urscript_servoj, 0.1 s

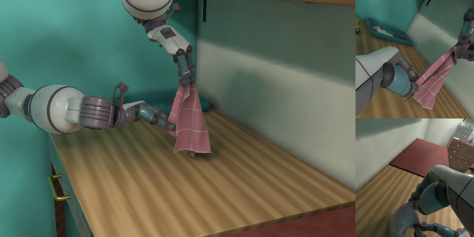R joints 103 7 -108 87 67 -105 169, 714 59 257, 31 2 -95, 12 -99 2, 0, tips 17 53 153, 30 61 154, 6 65 155. L joints 29 22 -56 106 -41 -88 154, 662 67 114, 88 -20 -43, -23 -97 0, 0, tips 20 -51 153, 30 -63 154, 7 -62 155. Torso joints 553. Base. Camera 288 -1158 543, 30 91 -30, 95 -31 1
servoj([1.7943, 0.1262, -1.8917, 1.5210, 1.1758, -1.8319, 2.9476]) # right
rq_move(255) # right
set_thumb([0.017, 0.053, 0.153]) # right
set_index([0.030, 0.061, 0.154]) # right
set_middle([0.006, 0.065, 0.155]) # right
servoj([0.5113, 0.3907, -0.9692, 1.8553, -0.7172, -1.5302, 2.6964]) # left
rq_move(255) # left
set_thumb([0.020, -0.051, 0.153]) # left
set_index([0.030, -0.063, 0.154]) # left
set_middle([0.007, -0.062, 0.155]) # left
set_torso([0.553])
set_base([0.000, 0.000, 0.0000])

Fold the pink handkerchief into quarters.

servoj([1.7942, 0.1263, -1.8915, 1.5211, 1.1759, -1.8323, 2.9491]) # right
rq_move(254) # right
set_thumb([0.026, 0.089, 0.135]) # right
set_index([0.028, 0.036, 0.142]) # right
set_middle([0.007, 0.053, 0.148]) # right
servoj([0.5118, 0.3894, -0.9694, 1.8530, -0.7171, -1.5295, 2.6967]) # left
set_thumb([0.026, -0.088, 0.135]) # left
set_index([0.029, -0.040, 0.142]) # left
set_middle([0.007, -0.048, 0.148]) # left
set_base([0.000, 0.000, -0.0002])
